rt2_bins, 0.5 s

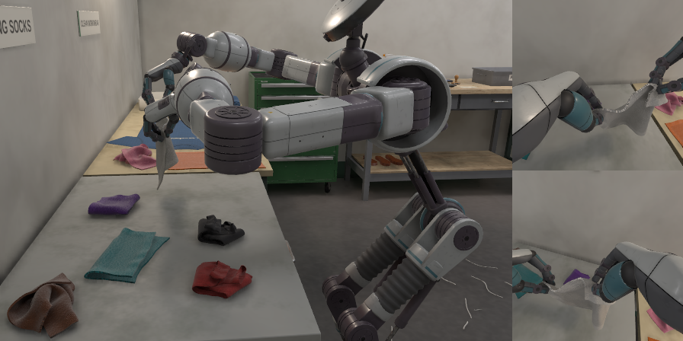R 709 -316 1116, -1 43 -90, 100 1 0, 2, tips 22 50 152, 30 72 154, 6 72 154. L 691 -162 1050, -1 -59 -81, -99 -7 7, 0, tips 22 -50 152, 29 -69 154, 6 -68 153. Base. Camera 586 1332 1394, -12 -95 -30, -99 12 1

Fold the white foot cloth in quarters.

0 125 125 112 157 128 128 255 128 128 128 128 128 128 128 128 128 131 136 144 176 126 119 255 128 128 128 128 128 128 128 128 128 128 128 128
